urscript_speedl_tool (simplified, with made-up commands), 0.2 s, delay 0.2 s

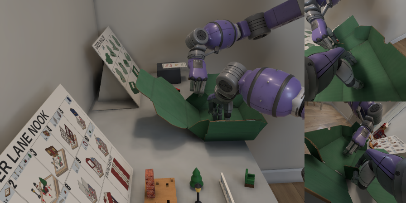R 141 433 1002, -11 99 -5, -3 -5 -100, 0, tips 17 37 106, 19 51 108, 7 45 62, -10 43 55. L 198 476 871, -2 100 0, 13 0 -99, 66, tips 16 -5 124, 24 -86 125, 7 -85 125, -10 -40 65. Base. Camera 1273, -3 40 92, 100 7 0

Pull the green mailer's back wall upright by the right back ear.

right: speedl(in_tool([0.065, -0.003, 0.039, -0.04, -0.22, 0.03]), a=5)
right: rq_move(254)
right: set_thumb([0.000, 0.000, 0.000])
right: set_index([0.000, 0.000, 0.000])
right: set_middle([0.000, 0.000, 0.000])
right: set_ring([0.000, 0.000, 0.000])
left: speedl(in_tool([0.000, 0.000, 0.000, 0.00, 0.00, 0.00]), a=5)
left: rq_move(89)
left: set_thumb([0.000, 0.000, 0.000])
left: set_index([0.000, 0.000, 0.000])
left: set_middle([0.000, 0.000, 0.000])
left: set_ring([0.000, 0.000, 0.000])
set_base([0.000, 0.000, 0.00])
